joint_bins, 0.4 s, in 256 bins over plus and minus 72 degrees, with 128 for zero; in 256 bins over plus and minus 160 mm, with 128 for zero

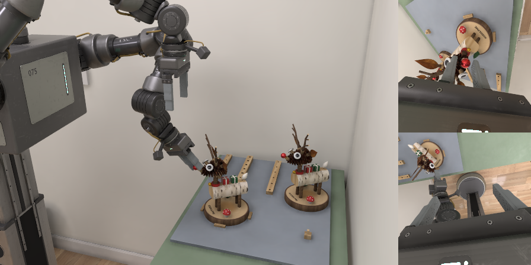R joints 142 -11 -138 83 -34 57 -169, 528 3 1353, 0 0 -100, 0 -100 0, 110. L joints 104 1 -134 117 -70 -33 -95, 530 158 1071, 56 19 -81, -74 56 -38, 30. Torso joints 920. Base. Camera 853 -926 1662, -25 89 -38, 96 27 -2

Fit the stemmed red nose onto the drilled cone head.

128 128 128 128 128 128 128 255 131 126 129 132 125 130 133 70 128 128 128 128
